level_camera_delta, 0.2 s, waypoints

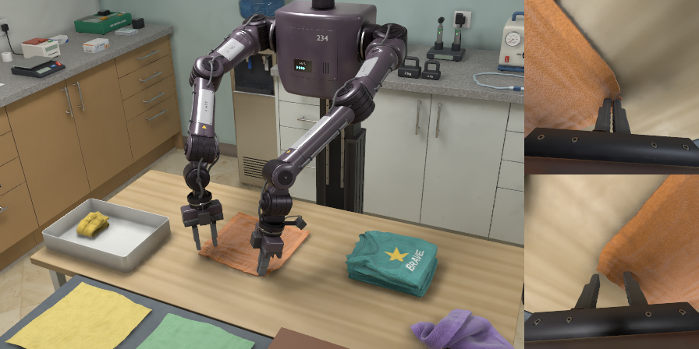R -209 942 1346, 5 99 -15, 96 0 29, 37. L -52 968 1248, -23 97 -7, 29 0 -96, 3. Base. Camera 985, -2 47 88, 100 5 0

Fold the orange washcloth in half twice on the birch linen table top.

R500498500501500500500 L500504501500500500501
